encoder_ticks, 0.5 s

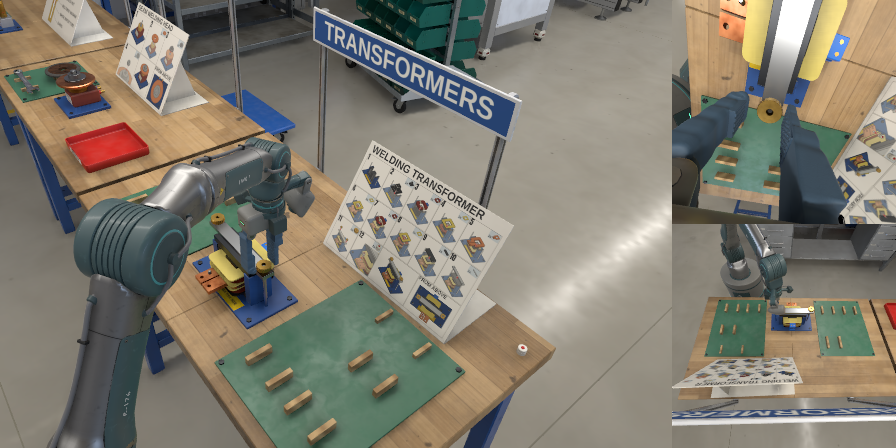R joints -34 27 82 0 71 122, 521 329 142, 0 0 -100, 100 3 0, 44. Torso joints 35. Base. Camera 114 -413 929, 48 61 -63, 81 -59 4
1663,2357,2980,2047,2854,3436,44,35,0,0,2048

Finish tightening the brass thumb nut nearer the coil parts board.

1632,2368,2912,2045,2912,3079,49,35,0,0,2048
